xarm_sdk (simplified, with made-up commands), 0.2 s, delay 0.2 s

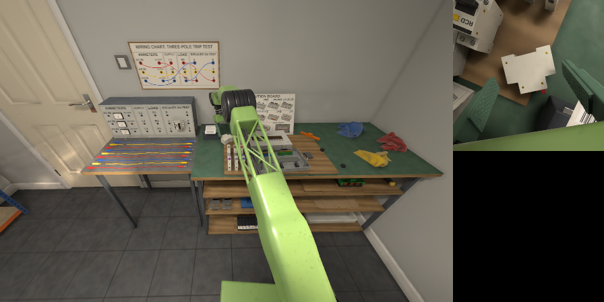R 1010 260 74, -31 -26 -91, -64 76 0, 94. Base. Head 3 38. Camera 26 200 694, 78 4 -62, 6 -100 0
arm.set_servo_cartesian([1010.4, 259.8, 74.4, 179.8, -24.1, -139.8])
arm.set_gripper_position(766)
base.move(0.0, 0.0, 0.0)
head.move(3.2, 38.4)

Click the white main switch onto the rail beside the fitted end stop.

arm.set_servo_cartesian([1010.3, 259.8, 53.3, 179.8, -24.0, -139.8])
base.move(0.0, -0.2, 0.0)
